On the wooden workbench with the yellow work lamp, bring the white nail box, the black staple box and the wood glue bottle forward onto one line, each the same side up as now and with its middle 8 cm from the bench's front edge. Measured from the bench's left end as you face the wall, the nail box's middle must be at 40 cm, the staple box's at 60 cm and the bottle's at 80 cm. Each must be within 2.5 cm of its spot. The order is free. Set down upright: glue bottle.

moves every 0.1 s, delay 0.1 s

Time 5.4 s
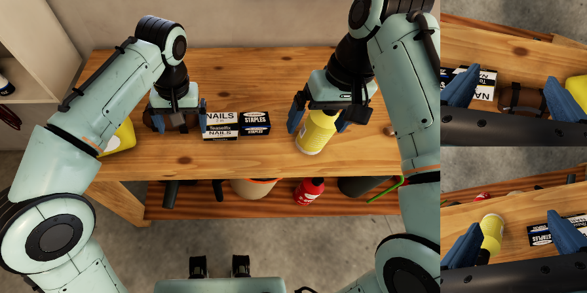C558 R550591318500600500400500498094e554560248 L476609330500600500400500498094e446567263

hold
L502503503499495499500
L505507508498487498500
L508511513497480496500
L511513516496476496500
L511513517496475495500
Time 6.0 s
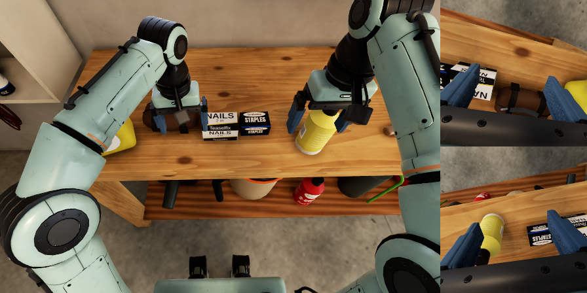C558 R550591318500600500400500498094e554560248 L477610332502600498401502487094e447568266

L511514517495475495500
L511514518496475495500
L511514518496475496500
L511514518496474496500
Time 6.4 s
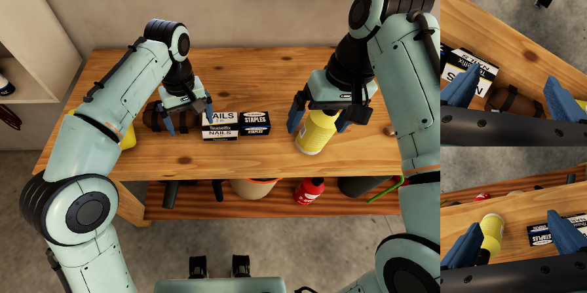C558 R550591318500600500400500498094e554560248 L481615337508600495408505460094e450571272

L511513517496474495500
L511513517496474495500
L511513517496475495500
L512514518495475495500
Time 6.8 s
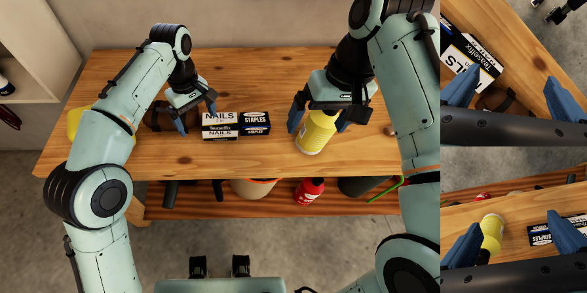C558 R550591318500600500400500498094e554560248 L484619343515599493424507436094e453575276

L512514518496475495500
L511514519496475495500
L511513518496474496500
L511513518496474496500
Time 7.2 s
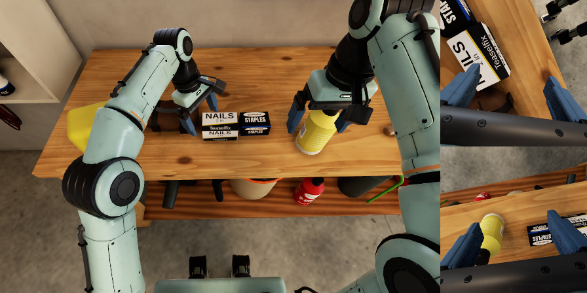C558 R550591318500600500400500498094e554560248 L488624349523597494448507415094e455580282

L511513518495474496500
L511513519496475495500
L511514519496475495500
L511513519496475495500
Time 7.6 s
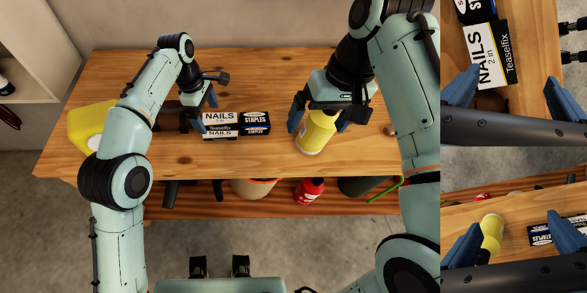C558 R550591318500600500400500498094e554560248 L491628354528596496471504404094e457583285

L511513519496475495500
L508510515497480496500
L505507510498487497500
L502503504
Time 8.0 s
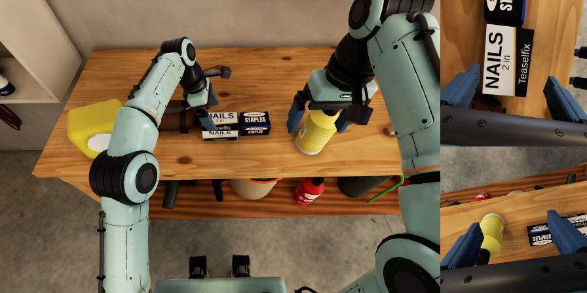C558 R550591318500600500400500498094e554560248 L495632360533594500498501400094e458586288

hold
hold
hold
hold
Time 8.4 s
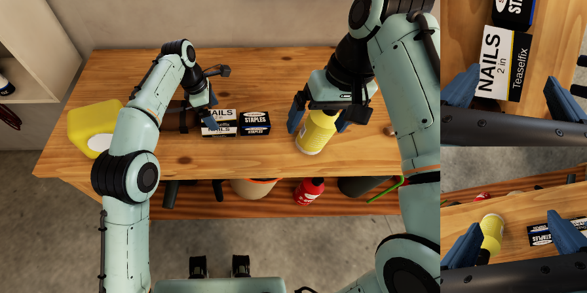C558 R550591318500600500400500498094e554560248 L495633361535594501503500400094e458586288

L500494503502500505500
L499489507504500510500
L499485510505500515500
L499484511505500515500
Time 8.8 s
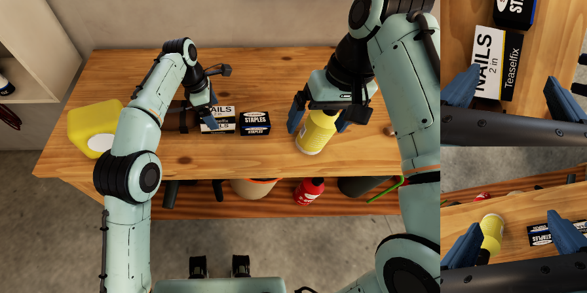C558 R550591318500600500400500498094e554560248 L495631362531595502503501400094e460587288

L499489508504500511500
hold
hold
L500499500500500501500
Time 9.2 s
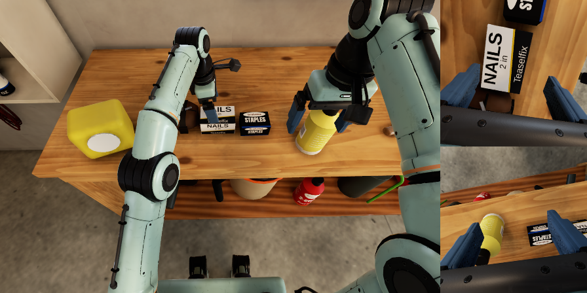C558 R550591318500600500400500498094e554560248 L495627365518598507503507400094e467591291

hold
hold
hold
hold
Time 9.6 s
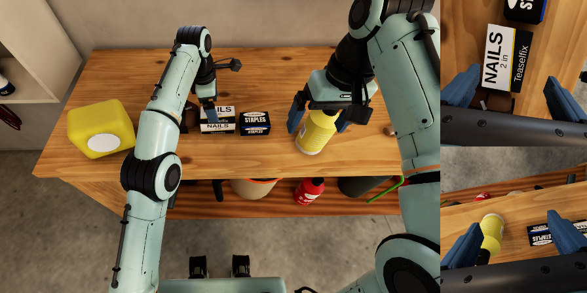C558 R550591318500600500400500498094e554560248 L495627365517598507503507400094e468592291

L498501502
L497501503
hold
hold
hold
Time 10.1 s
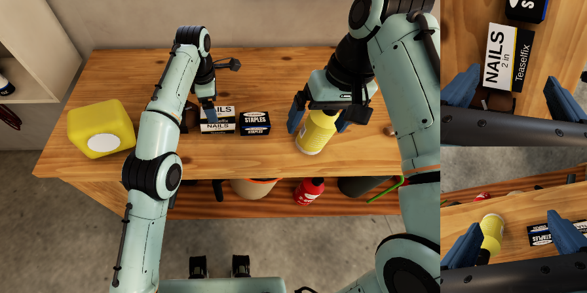C558 R550591318500600500400500498094e554560248 L494627365517598507503507400094e468593292

L499500500
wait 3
L502510504
L505520508
L507531511
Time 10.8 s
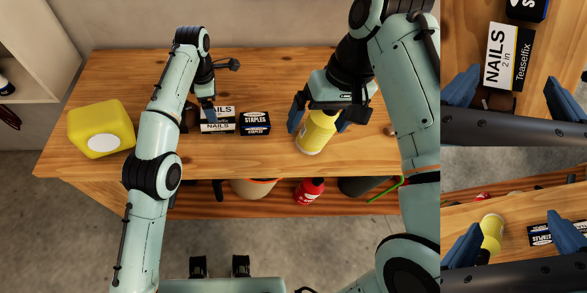C558 R550591318500600500400500498094e554560248 L494628366517598507503507400094e468594293

L508535511
L508534508
L507530505
L505524503
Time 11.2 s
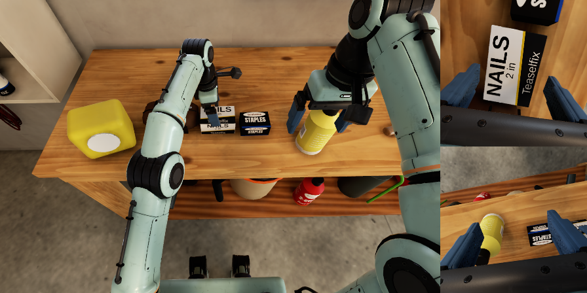C558 R550591318500600500400500498094e554560248 L496638369517598507503506400094e468596294

L503518502
hold
L501505500
hold
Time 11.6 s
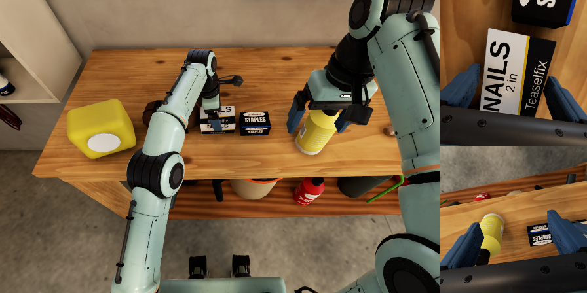C558 R550591318500600500400500498094e554560248 L497645370517598507503506400094e468596294

L500500500500500500480
L500500500
hold
hold
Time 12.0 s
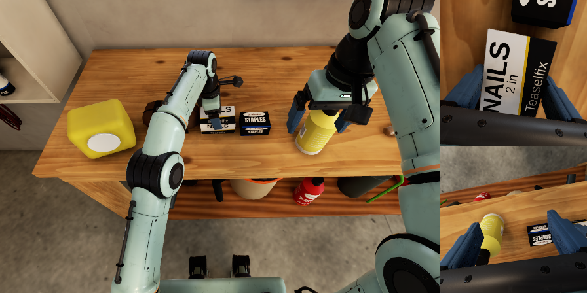C558 R550591318500600500400500498094e554560248 L498645370517598507503507400080e468596294

L500499500
L500495500
L500489500500500500490
L500481500
L500476500
L500479499
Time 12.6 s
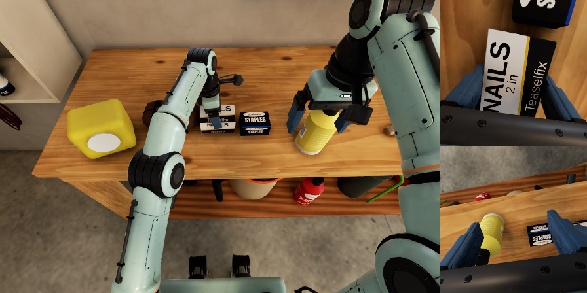C558 R550591318500600500400500498094e554560248 L497643370517598507503506400079e469597294

hold
hold
L500498500
hold
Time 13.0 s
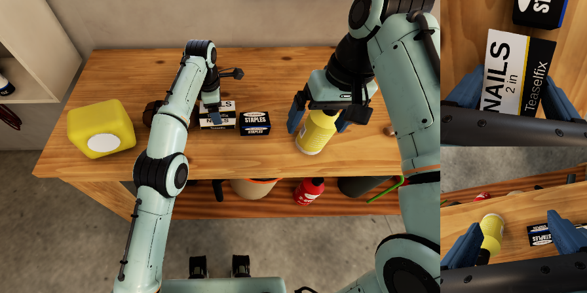C558 R550591318500600500400500498094e554560248 L497638370517598507503506400079e470599295

hold
hold
L500498489
L500497477
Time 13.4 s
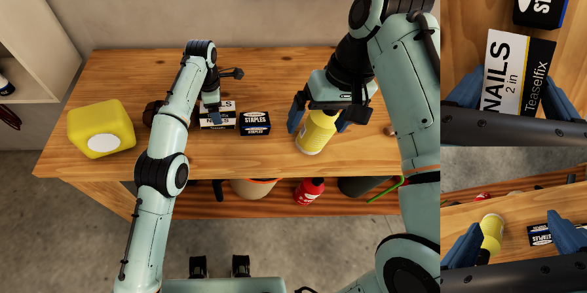C558 R550591318500600500400500498094e554560248 L498638370517598507503506400079e470599295

L500496462
L498497451
L491497444
L480498441500500500500
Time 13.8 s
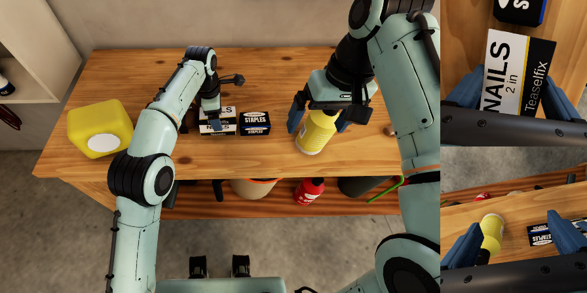C558 R550591318500600500400500498094e554560248 L498638359517598507503507400079e462580281

L464498448
L450498459
L439499475
L433499488
